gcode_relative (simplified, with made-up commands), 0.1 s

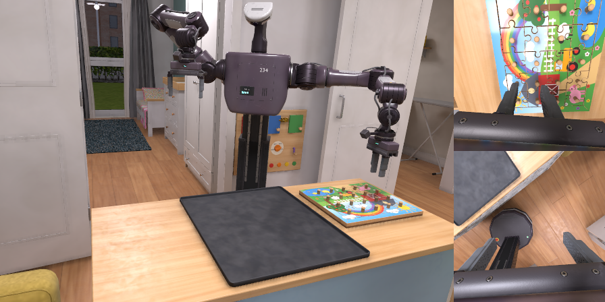R 367 -248 384, 0 0 -100, 0 -100 0, 110. L 403 494 156, 0 0 -100, -92 -39 0, 36. Base. Camera 1642 121 547, -95 -14 -28, -16 99 5

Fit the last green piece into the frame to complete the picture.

T2 G91 G1 X3.5 Y11.5 Z8.3 A0.2 B0.2 C0.9 S36.0
